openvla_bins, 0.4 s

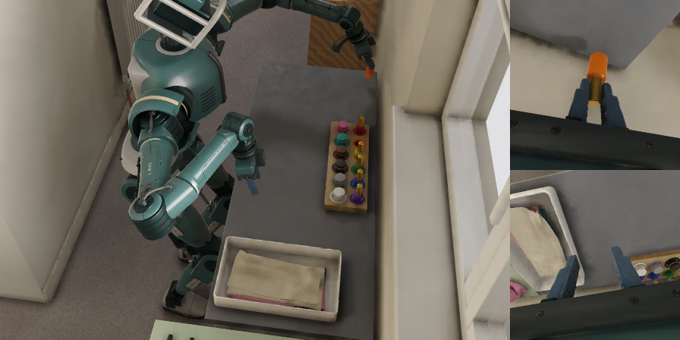R 0 34 1574, 21 67 72, 10 -74 66, 46. L 408 -380 2087, 47 57 67, -3 -75 66, 16. Base. Camera 1399, 0 -67 -75

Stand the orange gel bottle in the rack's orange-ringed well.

128 128 128 128 128 128 107 128 105 100 126 128 128 1 128 128 128
